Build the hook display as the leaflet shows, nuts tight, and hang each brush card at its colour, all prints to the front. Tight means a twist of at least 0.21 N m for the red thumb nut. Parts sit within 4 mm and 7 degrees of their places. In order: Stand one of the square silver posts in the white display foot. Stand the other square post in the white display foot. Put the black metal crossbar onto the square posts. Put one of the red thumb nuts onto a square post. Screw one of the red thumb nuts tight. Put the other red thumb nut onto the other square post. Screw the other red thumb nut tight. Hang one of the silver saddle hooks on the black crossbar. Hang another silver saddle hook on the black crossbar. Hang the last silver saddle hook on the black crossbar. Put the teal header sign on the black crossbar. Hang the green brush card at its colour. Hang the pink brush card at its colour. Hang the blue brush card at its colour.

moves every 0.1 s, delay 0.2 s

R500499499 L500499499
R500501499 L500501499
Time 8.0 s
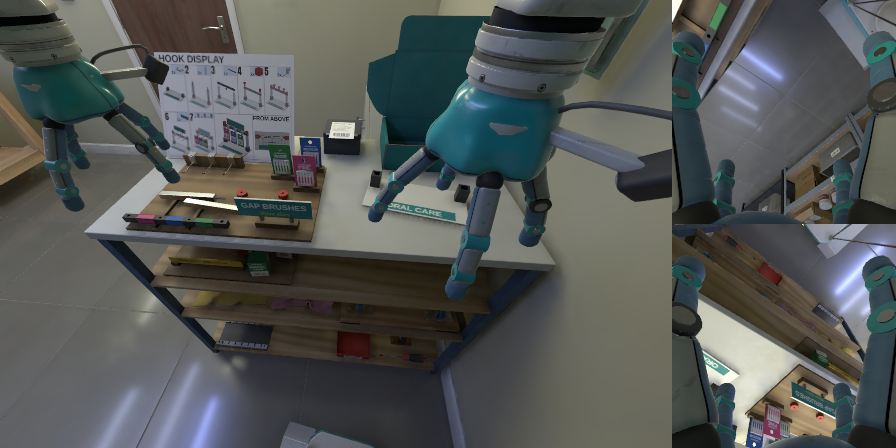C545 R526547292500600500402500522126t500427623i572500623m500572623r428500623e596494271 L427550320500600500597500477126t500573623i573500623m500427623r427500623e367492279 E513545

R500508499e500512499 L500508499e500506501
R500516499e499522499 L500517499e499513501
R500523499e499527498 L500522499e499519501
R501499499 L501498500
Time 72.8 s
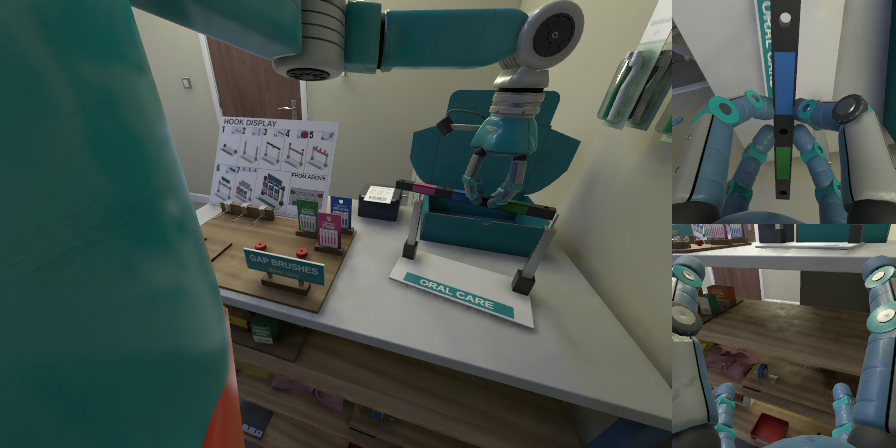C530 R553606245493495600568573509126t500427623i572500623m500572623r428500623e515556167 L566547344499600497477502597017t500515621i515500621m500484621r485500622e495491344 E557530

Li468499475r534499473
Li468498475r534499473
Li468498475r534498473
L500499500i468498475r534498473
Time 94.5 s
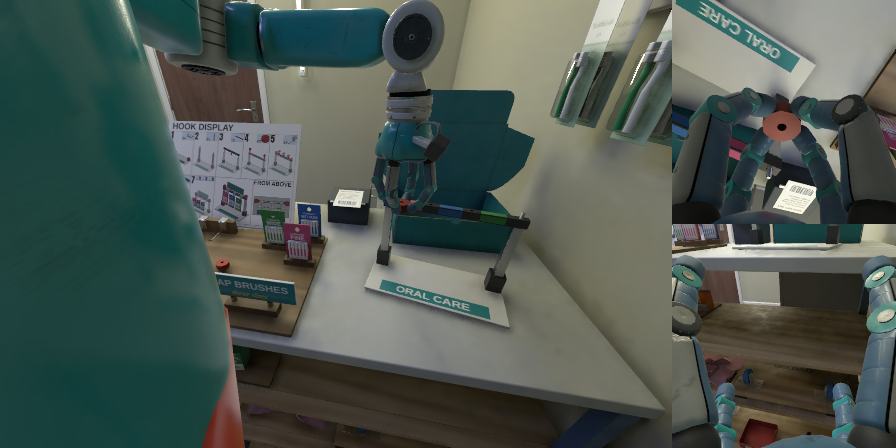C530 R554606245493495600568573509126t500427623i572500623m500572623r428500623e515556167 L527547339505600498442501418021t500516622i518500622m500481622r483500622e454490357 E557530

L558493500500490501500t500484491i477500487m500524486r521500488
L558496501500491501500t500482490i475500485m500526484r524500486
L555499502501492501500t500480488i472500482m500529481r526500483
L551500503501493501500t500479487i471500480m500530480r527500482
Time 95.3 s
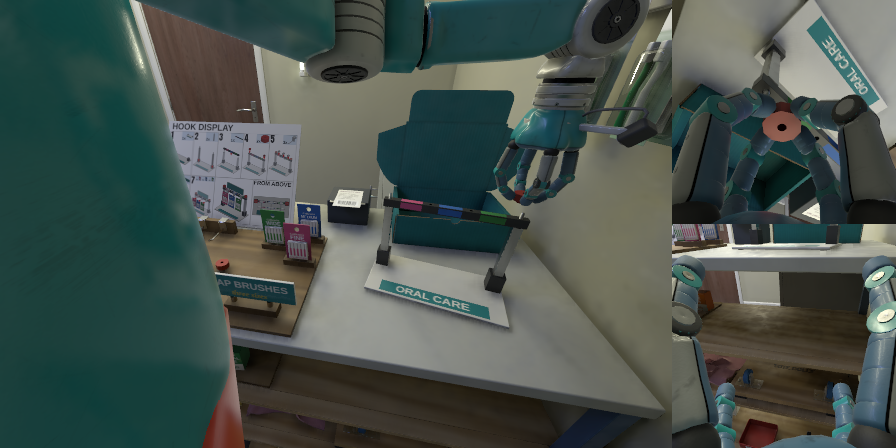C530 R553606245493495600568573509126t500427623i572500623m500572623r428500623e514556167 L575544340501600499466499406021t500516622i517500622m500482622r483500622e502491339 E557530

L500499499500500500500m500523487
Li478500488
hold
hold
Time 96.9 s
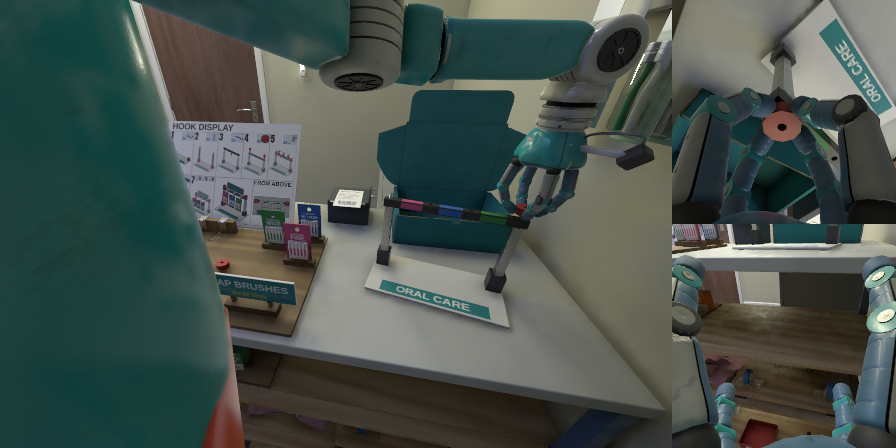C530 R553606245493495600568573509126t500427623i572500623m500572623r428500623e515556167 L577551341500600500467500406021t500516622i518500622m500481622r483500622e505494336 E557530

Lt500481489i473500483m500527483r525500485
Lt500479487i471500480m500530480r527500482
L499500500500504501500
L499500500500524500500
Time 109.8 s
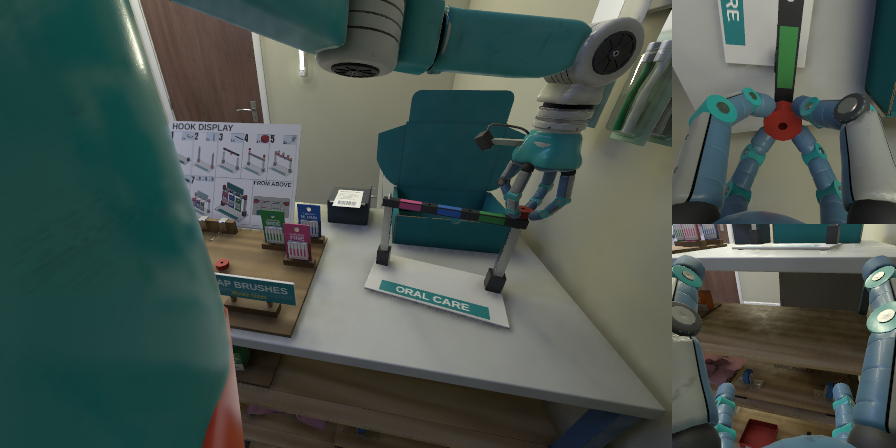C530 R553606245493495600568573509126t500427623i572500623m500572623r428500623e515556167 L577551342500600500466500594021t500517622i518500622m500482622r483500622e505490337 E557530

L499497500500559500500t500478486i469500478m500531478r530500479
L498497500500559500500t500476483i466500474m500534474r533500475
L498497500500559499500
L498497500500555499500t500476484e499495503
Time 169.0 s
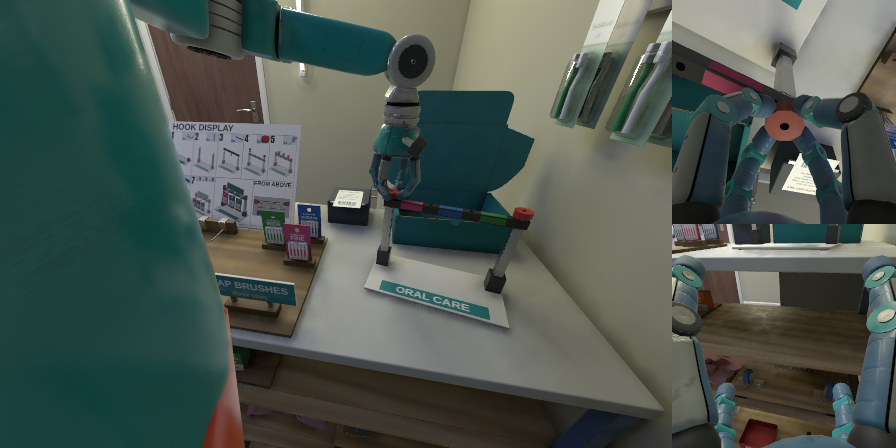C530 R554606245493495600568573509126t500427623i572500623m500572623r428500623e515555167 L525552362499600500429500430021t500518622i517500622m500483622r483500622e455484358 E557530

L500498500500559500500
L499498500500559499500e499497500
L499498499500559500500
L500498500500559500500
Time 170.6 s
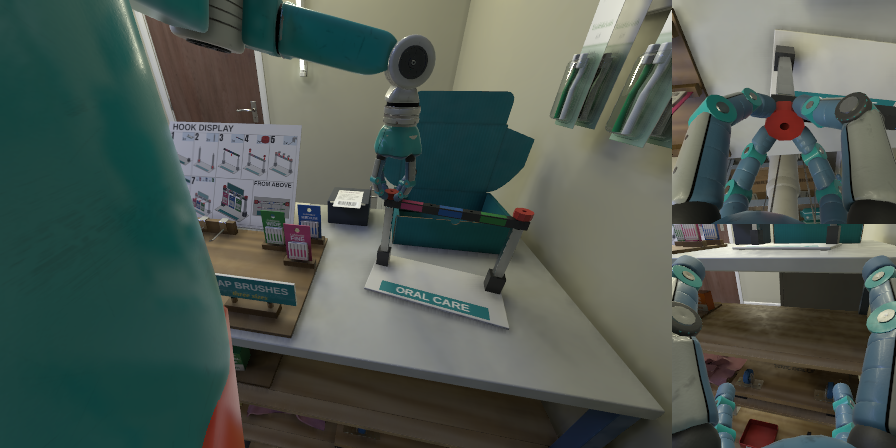C530 R553607245493495600568573509126t500427623i572500623m500572623r428500623e515556167 L526553362499600500593501538021t500518622i517500622m500483622r483500622e456482358 E557530

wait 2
Lt500491496i487500494m500513494r515500493
L499499500500499500500t500501500i499500500m500501500r501500500
L499499500500496500500t500502500i501500500m500499500r499500500
L499499500500490500500t500502500i502500500m500498500r498500500
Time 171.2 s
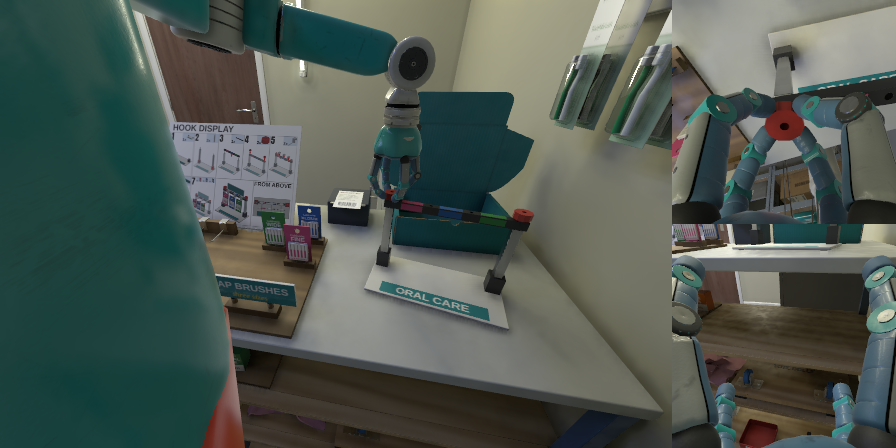C530 R553607245493495600568573509126t500427623i572500623m500572623r428500623e516556168 L526553362499600500598501519022t500518622i518500622m500483622r482500623e456482358 E557530

L500499499500471500500t500503499i503500499m500497499r497500499
L500499499500452500500t500502500
L499499499500443500500t500501500e499500500
L499499500500441500500i501500500m500498500r497500500
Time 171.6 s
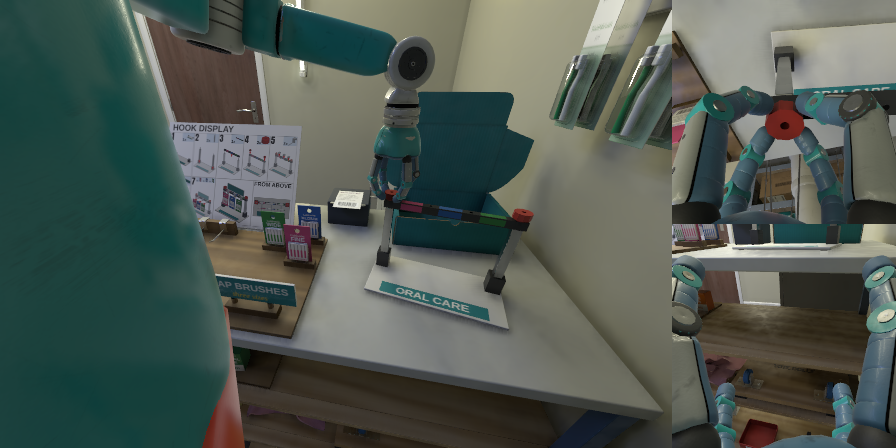C530 R553607245493495600568573509126t500427623i572500623m500572623r428500623e516556168 L526553362499600500587501549028t500522622i520500622m500480622r480500623e455483358 E557530

L500498500500441500500i502500501m500497501
L500499500500441500500t500501501r498500501
L500498500500441500500t500502501i502500501e499500500
L499499499500441500500i502500501
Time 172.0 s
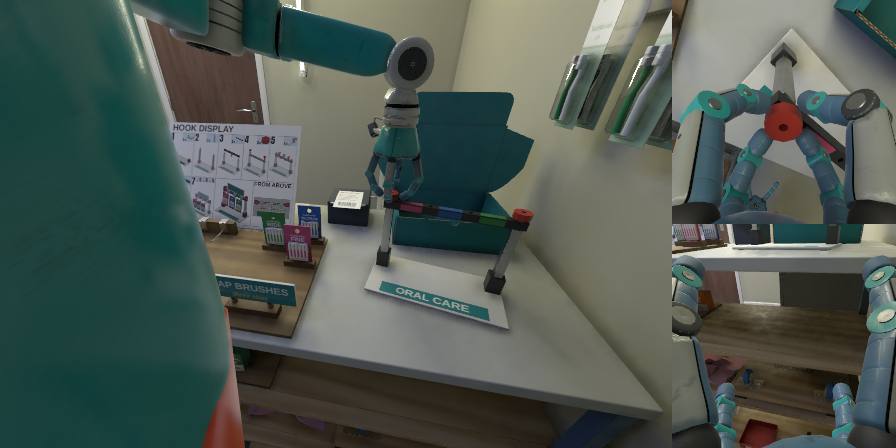C530 R553607245493495600568573509126t500427623i572500623m500572623r428500623e516556168 L526553362499600499529501596031t500522622i522500622m500478622r477500622e455483358 E557530

L499499499500441501500m500499500r499500500
L499499500500442501500t500501500e500500500
L500499500500441500500
L500498500500441500500
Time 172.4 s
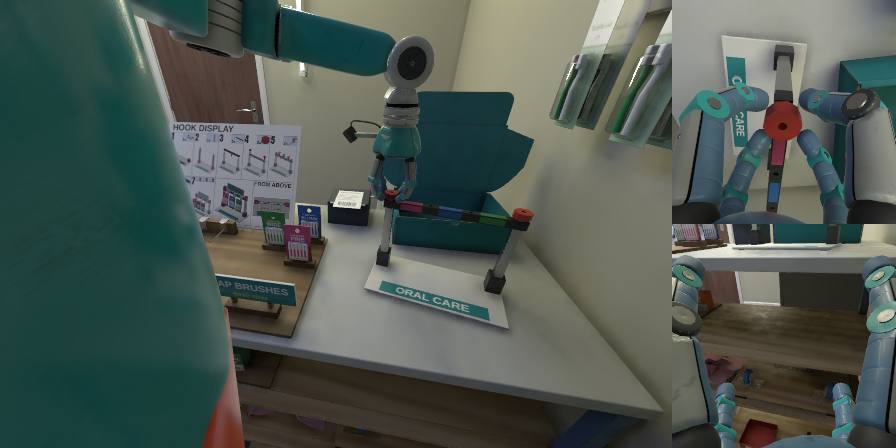C530 R554607245493495600568573509126t500427623i572500623m500572623r428500623e516556168 L526553362499600500444500583034t500524623i524500623m500476623r476500623e455484358 E557530

L499498500500441500500
L499499500500441500500
L500499499500441500500e499500500
L500499499500441500500
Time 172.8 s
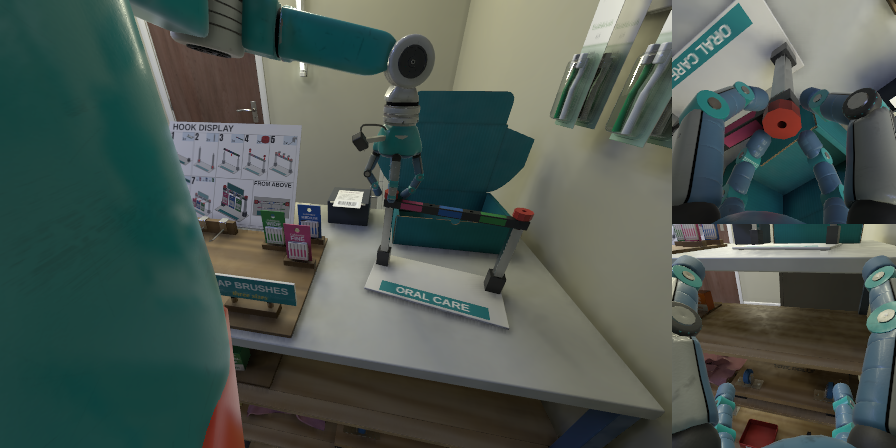C530 R553607245493495600568573509126t500427623i572500623m500572623r428500623e515556167 L525552363499600500400499509035t500525623i524500623m500476623r475500623e455484358 E557530

L500498500500441500500
L499499500500441500500
L499499500500441500500
L499499499500441500500e500500500
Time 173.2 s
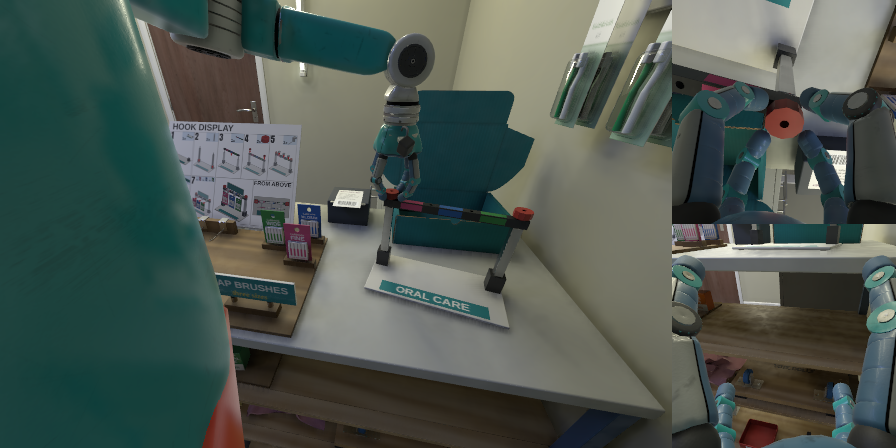C530 R553606245493495600568573509126t500427623i572500623m500572623r428500623e515556167 L526552363500600500430499429035t500525623i524500623m500476623r475500623e455484358 E557530

L500499499500441500500
L500499500500441500500
L499499500500441500500
L499499500500441500500e500500500
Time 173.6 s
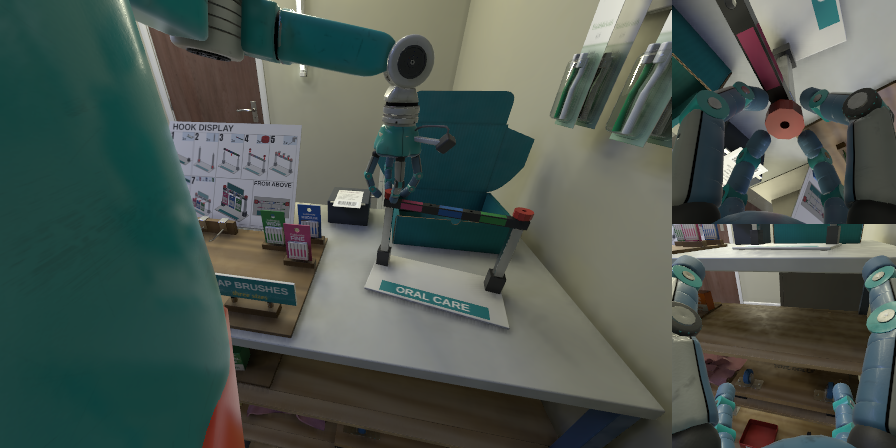C530 R553607245493495600568573509126t500427623i572500623m500572623r428500623e515556167 L526552362500600500511500401035t500525623i524500623m500476623r475500623e455485358 E557530

L500498499500442500500
L500498500500445500500
L499499500500465500500
L499499500
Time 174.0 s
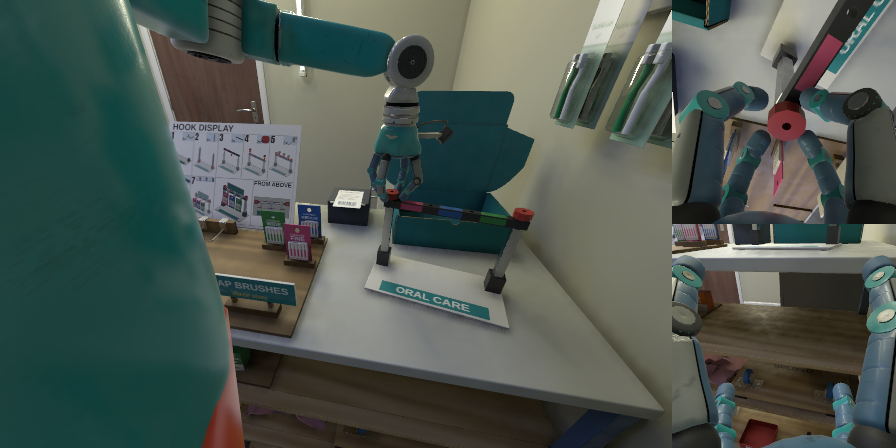C530 R553607245493495600568573509126t500427623i572500623m500572623r428500623e515556167 L526552363500600500589500454035t500525623i524500623m500476623r475500623e454486358 E557530

hold
hold
Lt500496500i496500500m500503500r504500500
L500499500500501500500t500495500i495500500m500504500r505500500
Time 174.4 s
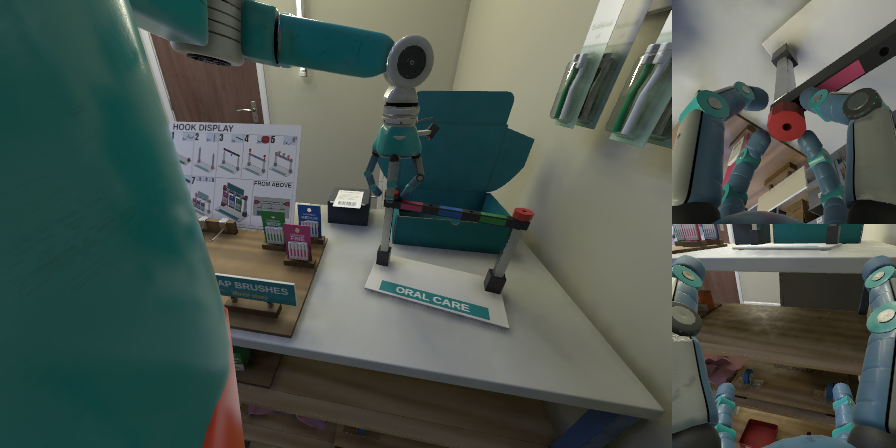C530 R553607245493495600568573509126t500427623i572500623m500572623r428500623e515556167 L525552363500600500596500473035t500525623i524500623m500476623r475500623e454486358 E557530

L500498499500504500500t500495500i495500500
L500498499500511500500t500495500i495500500m500504500r505500500
L499499500500529500500t500500499i496500500m500504500r505500500
L499499500500548500500t500499500i499500500m500502501r501500500
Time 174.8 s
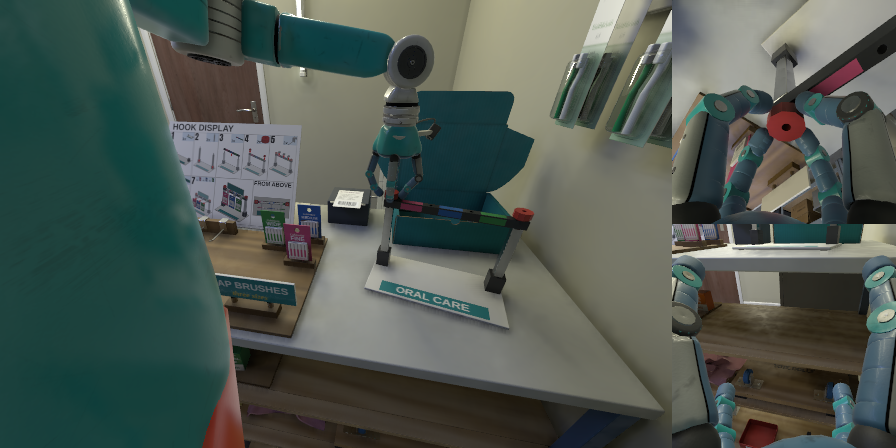C530 R553607245493495600568573509126t500427623i572500623m500572623r428500623e515556167 L526552362500600500595500469027t500520623i520500623m500479623r479500623e454486358 E557530

L499499500500557500500t500491496i487500494m500512495r513500494
L500499500500559500500t500482491i475500485m500523486r525500485e502494501
L500499500500559500500t500477486i468500477m500530478r533500477
L499498500500559500500t500483491i475500485m500523486r525500485
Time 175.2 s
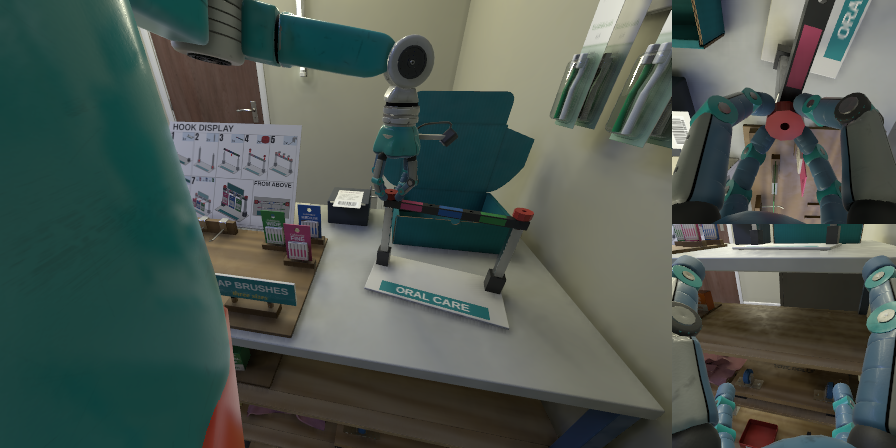C530 R554606245493495600568573509126t500427623i572500623m500572623r428500623e515556167 L526552362499600500542500409021t500518623i517500623m500483622r481500623e455485358 E557530

L499498500500559500500i476500485m500522487
L499498500500559500500t500483490m500522486
L499498500500558500500i475500484r525500485
L499498500500559500500
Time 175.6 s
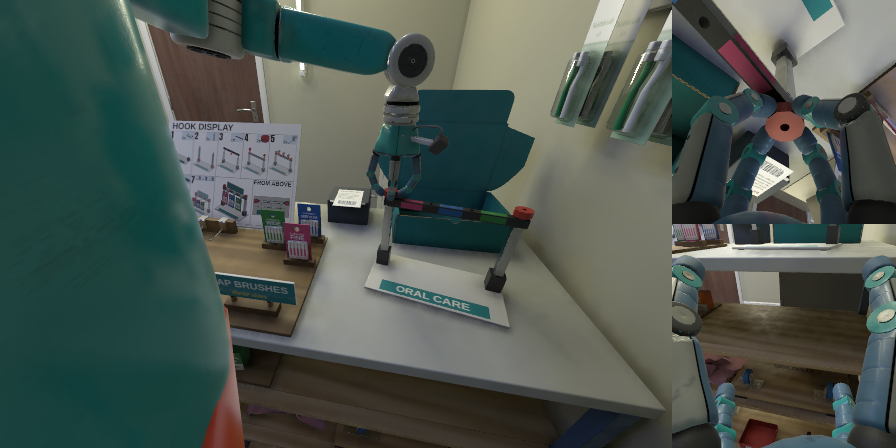C530 R553606245493495600568573509126t500427623i572500623m500572623r428500623e514556167 L525552362499600500456499410021t500517622i517500622m500483622r482500623e455484358 E557530

L499498500500559500500e500497500
L499497500500559500500t500482490i474500483m500524485r526500484
L500497500500558500500
L500498500500559500500t500479487i470500479m500528481r530500480
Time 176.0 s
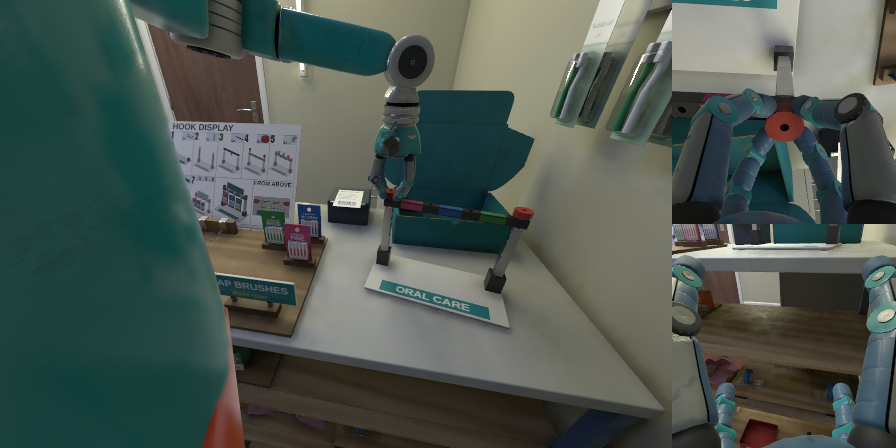C530 R553607245493495600568573509126t500427623i572500623m500572623r428500623e515556167 L525553362499600500406499466021t500517622i517500622m500483622r482500623e455484358 E557530

L499497500500559499500t500482490i474500483m500524485r526500484e499497500
Re499501500 L499497500500555499500
L500498500500534500500
Lt500479488i471500480m500527482r529500481
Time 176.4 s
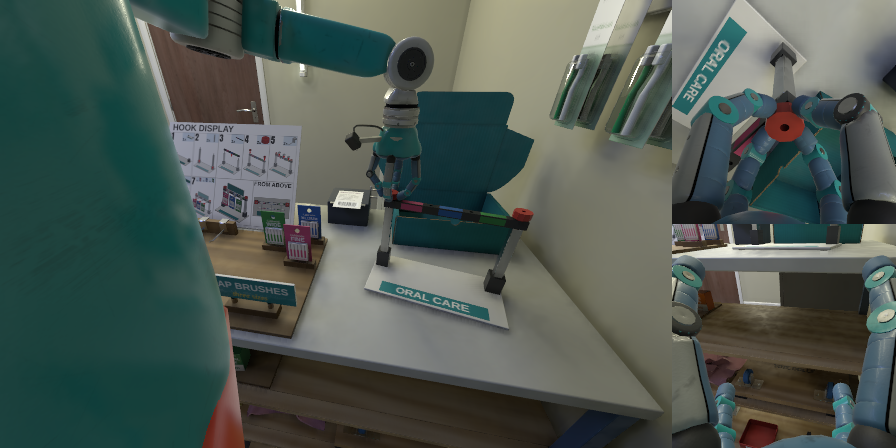C530 R553607245493495600568573509126t500427623i572500623m500572623r428500623e515556168 L525553363500600499414500552021t500517622i517500622m500483622r482500623e455484358 E557530

L499498500500502500500t500477486i468500477m500530479r532500477
Lt500475483i465500473m500533475r535500473
hold
Lt500476484i466500474m500532476r534500475
hold
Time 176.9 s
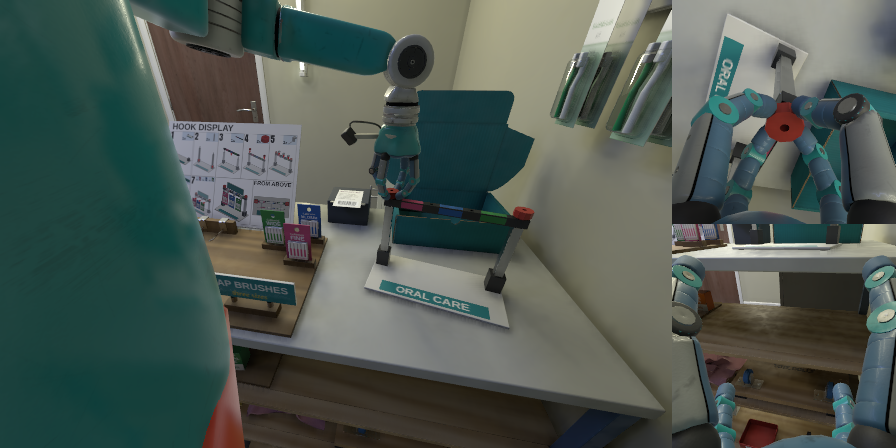C530 R553606245493495600568573509126t500427623i572500623m500572623r428500623e515556167 L525552363499600499426500567020t500517622i517500622m500483622r482500622e455483358 E557530

L500497499501510500500e501497500
L500497500500527500500i465500473m500533475r535500474
L499498500500539500500
L499498499500542500500
L499498500500543500500
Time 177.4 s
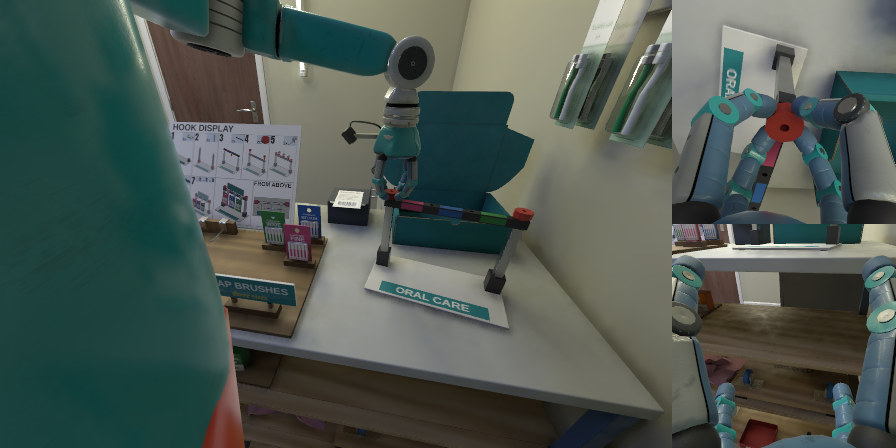C530 R553607245493495600568573509126t500427623i572500623m500572623r428500623e515556168 L525553363499600499446500584020t500517622i517500622m500483622r482500622e455483358 E557530

L500498500500544500500e499497500
L500498499500534499500
L499498499500517499500
hold
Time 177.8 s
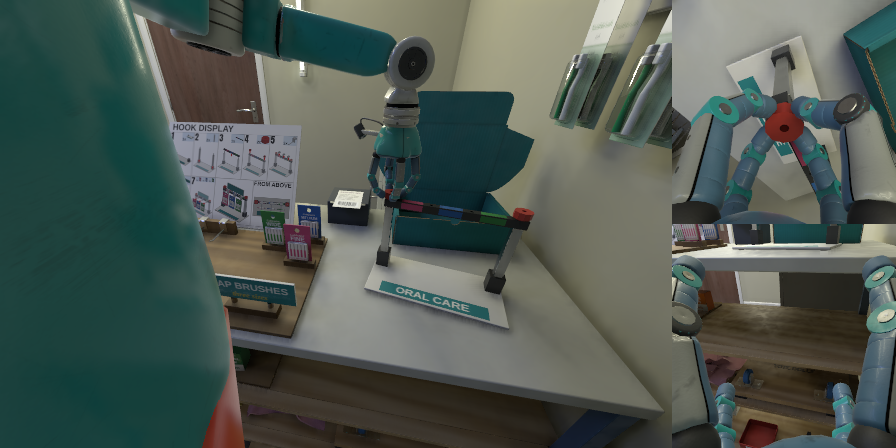C530 R553607245493495600568573509126t500427623i572500623m500572623r428500623e515556168 L525553363499600500504500600020t500516622i516500622m500483622r482500622e455483358 E557530

hold
L500498500500516500500
L500498500500530500500
L500497500500523500500
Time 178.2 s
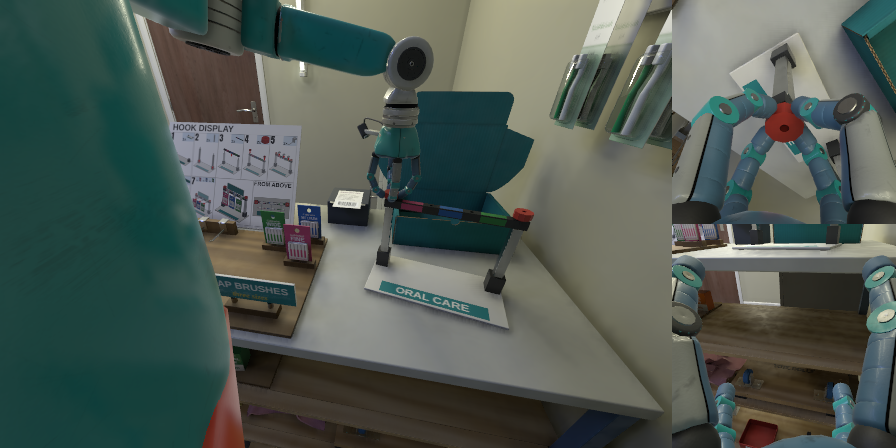C530 R553607245493495600568573509126t500427623i572500623m500572623r428500623e515556168 L525553362500600499515501599020t500516622i516500622m500483622r482500622e455483358 E557530

hold
hold
L499498499
hold
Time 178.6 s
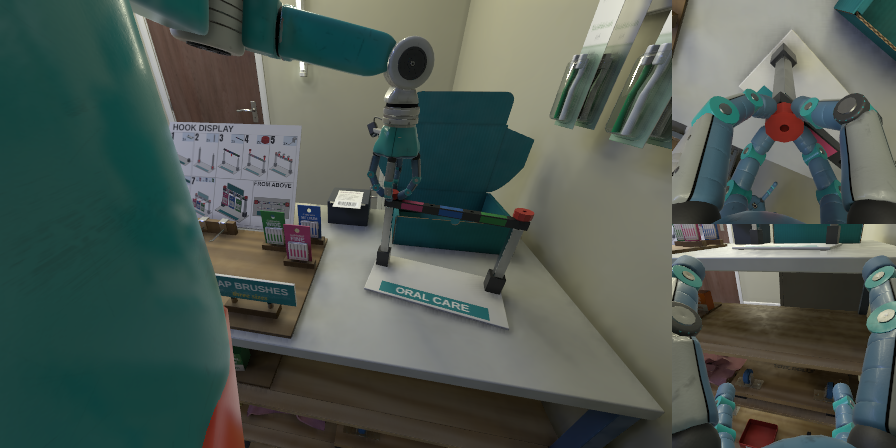C530 R553607245493495600568573509126t500427623i572500623m500572623r428500623e515556168 L525553363499600499538501592020t500516622i516500622m500483622r482500622e455483358 E557530

Lt500487493i480499489m500519490r520499489
Lt500501500i499500500m500501500r501500500
Lt500502500i501500500m500499500r499500500
Lt500502500i502500500m500498500r498500500
Lt500503499i503500499m500497499r497500499
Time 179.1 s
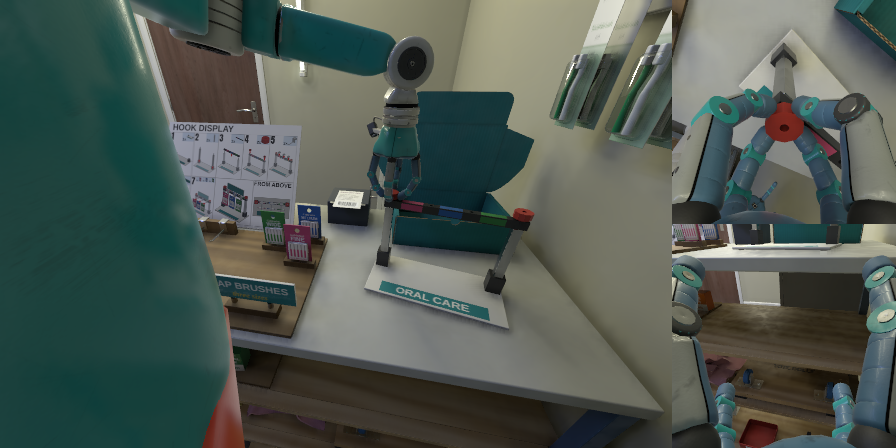C530 R553607245493495600568573509126t500427623i572500623m500572623r428500623e515556168 L525553363499600499538501592022t500517622i517500623m500482622r482500623e455483358 E557530

hold
Lt500502500m500498500
Lt500500501
L500495500i501500500r499500500
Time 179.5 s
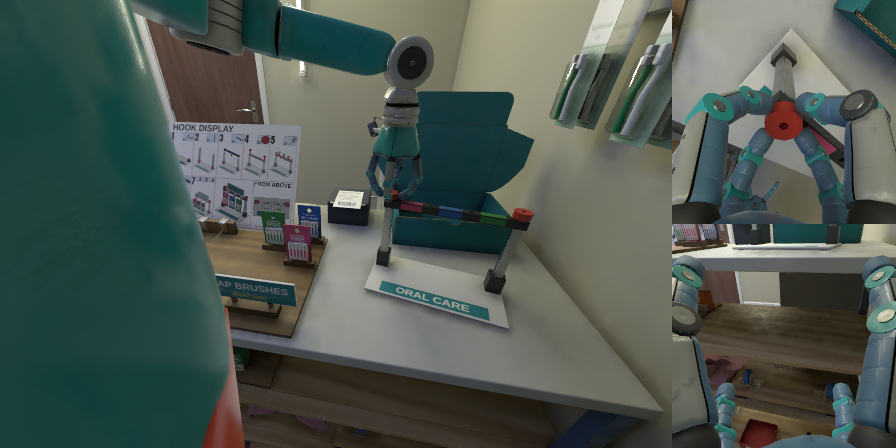C530 R553607245493495600568573509126t500427623i572500623m500572623r428500623e515556168 L525553363499600499539501592029t500521621i521500622m500478622r478500622e455483358 E557530

L500489500t500501501i503500501m500498501r498500501
L499485499t500502501
L499484499r498500501
L500488499t500502500i502500500m500499500
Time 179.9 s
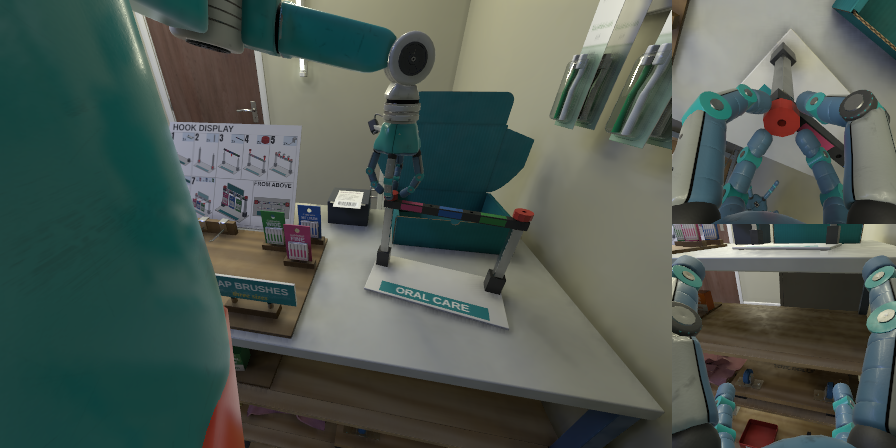C530 R553607245493495600568573509126t500427623i572500623m500572623r428500623e515556168 L526551363499600499540501592031t500522623i522500622m500478623r477500622e455482358 E557530

L500493500m500499500
hold
L499499500
hold
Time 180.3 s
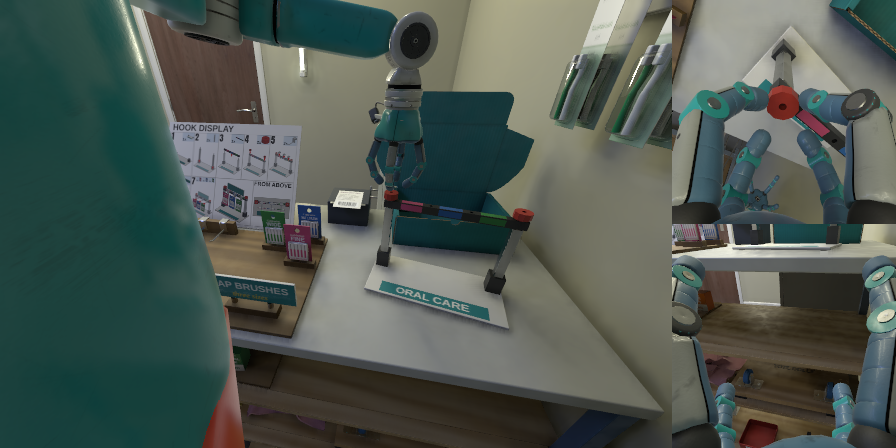C530 R553607245493495600568573509126t500427623i572500623m500572623r428500623e515556168 L526546363499600499540501592035t500524623i524500623m500476623r476500623e455480358 E557530

hold
Lt500501500m500499500r499500500
Lt500507502i511500503m500493502r489500503
Lt500523505i535500503m500478504r467500503
Lt500538502i557500494m500462502r446500496
Lt500538498i558500484m500460498r442500485
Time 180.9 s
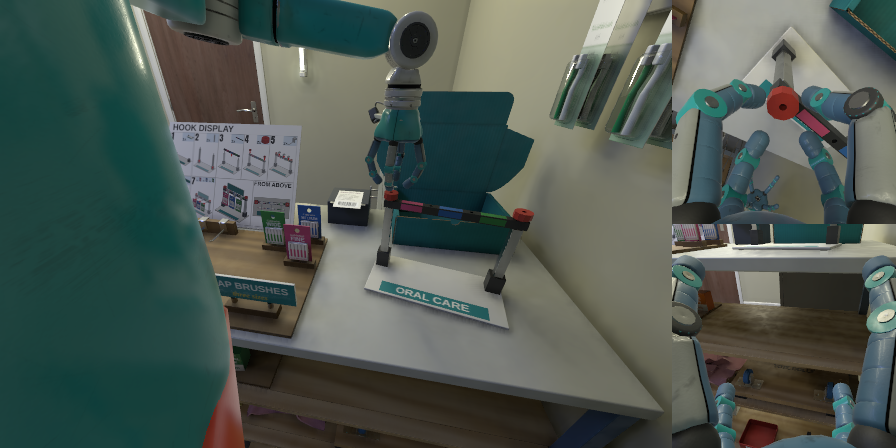C530 R553607245493495600568573509126t500427623i572500623m500572623r428500623e515556168 L525546363499600499540501592043t500528624i530500625m500472624r470500625e454480358 E557530

Lm500471496r458500482
Lt500513497
Li509500493r490500492
hold
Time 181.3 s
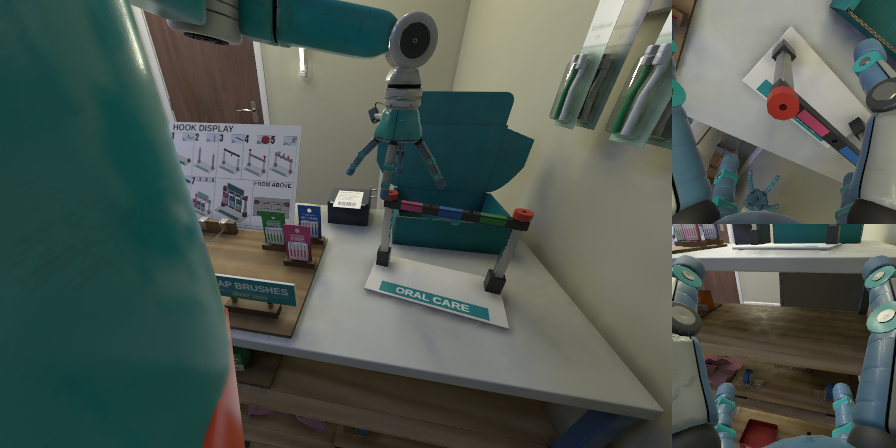C530 R553607245493495600568573509126t500427623i572500623m500572623r428500623e515556168 L525546363499600499540501592126t500570624i591500612m500429624r408500612e454480358 E557530

L498498500500499500500t500496500m500503499
L492498502500493500500t500488500m500511500
L483497506500484501500t500488500m500511500
L467497511500472501500t500490499m500511499e474489500
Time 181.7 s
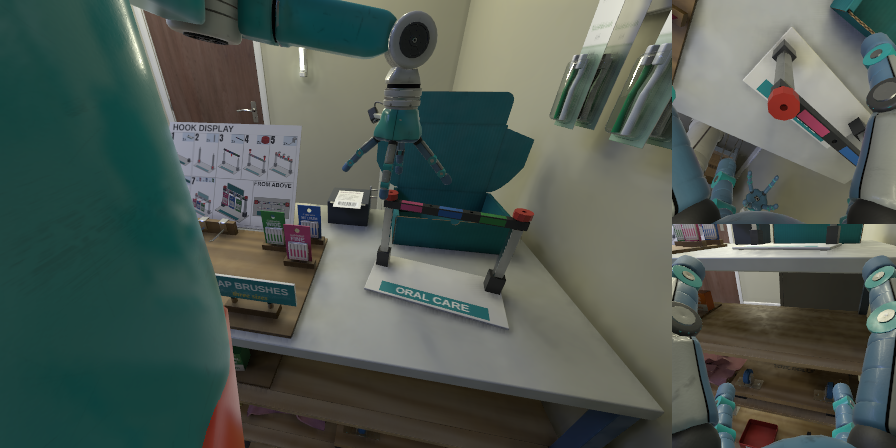C530 R553607245493495600568573509126t500427623i572500623m500572623r428500623e515556168 L524546363499600499536501593121t500567624i596500609m500433624r404500608e453479358 E557530

L454499515499462502500t500493499m500510499e463484497
L446502518499457502500t500495500m500511500
L442505518500456502500t500495500m500512500
L440508518501457502500t500494500m500512500
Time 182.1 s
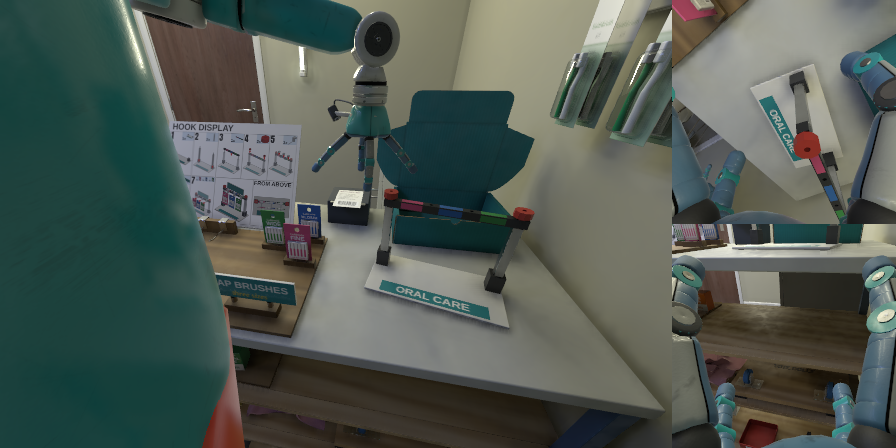C530 R554606245493495600568573509126t500427623i572500623m500572623r428500623e515556167 L509545368497600498492502600098t500556623i596500609m500445623r404500608e443475358 E557530

L440511518501459502500t500493500m500512500
L442513517501460502500t500492500m500512500
L441514517501460501500t500492500m500512500
L441516517502461501500t500492500m500512500
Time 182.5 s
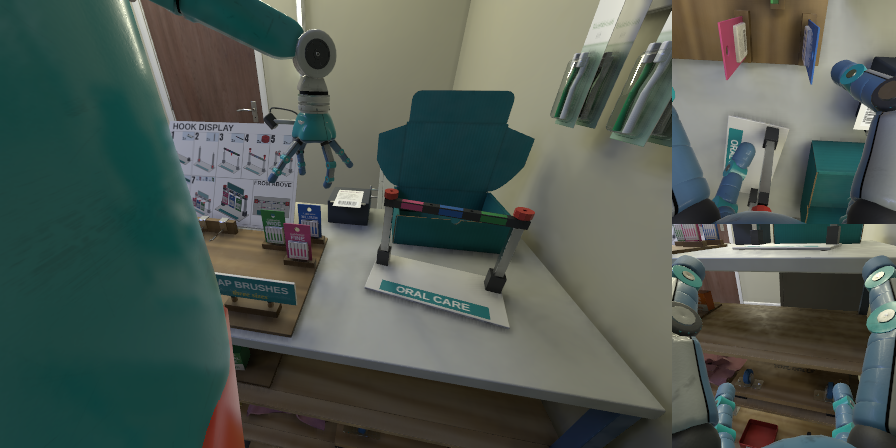C530 R554606245493495600568573509126t500427623i572500623m500572623r428500623e515556167 L483550376496600497434499575077t500549623i596500609m500458623r404500608e426467353 E557530

L442517516502462501500t500491500m500512500
L441518516502462501500t500488500m500505500
L443519516502463501500t500488500m500505500
L442520516502461500500t500487500m500503500
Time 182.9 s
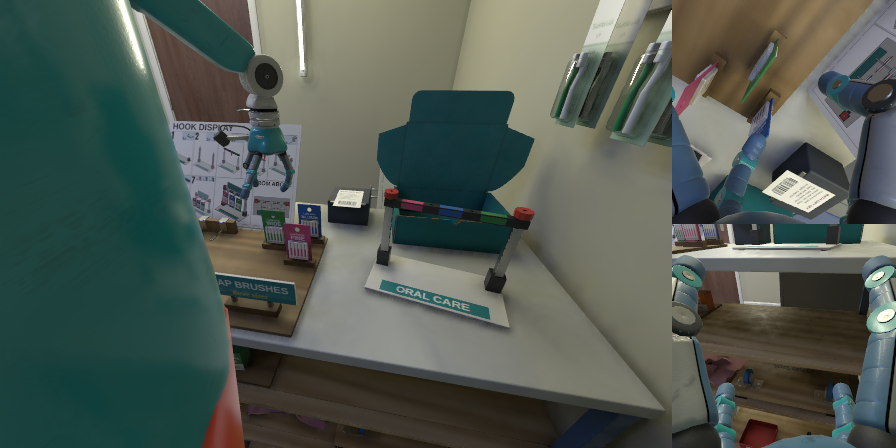C530 R554606245493495600568573509126t500427623i572500623m500572623r428500623e515556167 L455559384496600497402496518051t500537623i596500609m500473623r404500608e415460347 E557530

L443521515502460500500t500494498i499500501m500512496r501500501
L443521515502458500500t500497500i501500500m500502500r501500500
L445522515502457499500t500493498i499500501m500510497r501500501
L448522514503457499500t500484494i495500504m500518491r504500503
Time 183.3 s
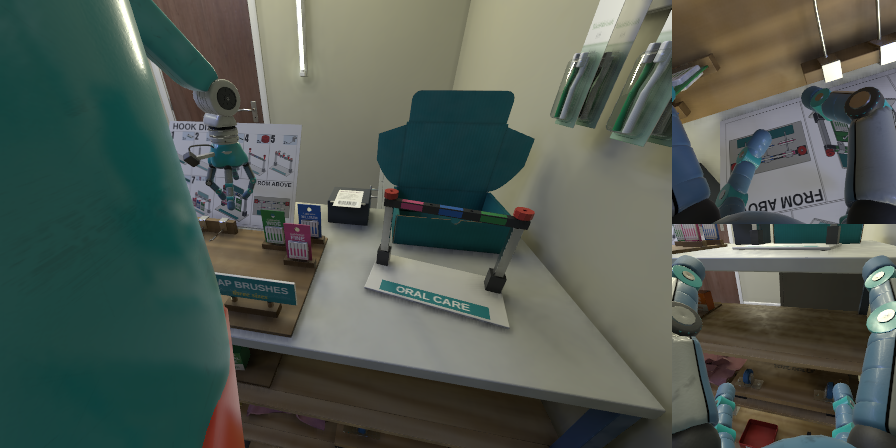C530 R554606245493495600568573509126t500427623i572500623m500572623r428500623e515556168 L433567390497600497406496465033t500526622i596500609m500479622r404500609e413460346 E557530

L453521513503459499500t500500501i500500499m500496501r499500499
L466515509502468498500
L478509505501479499500i504500497
L490504503501489500500t500503501
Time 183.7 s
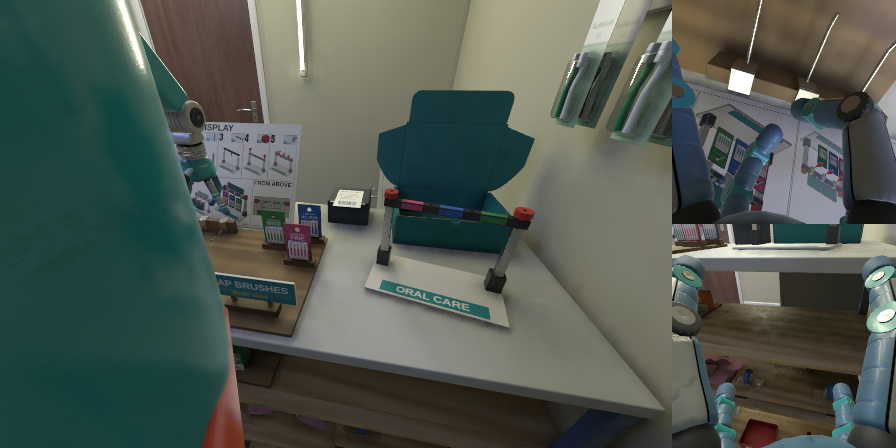C530 R554606245493495600568573509126t500427623i572500623m500572623r428500623e515556167 L412577396499600499445499416019t500519621i591500613m500486620r406500610e412468347 E557530

Li503500497
L500499500500500500500i503500497
Li502500498
hold
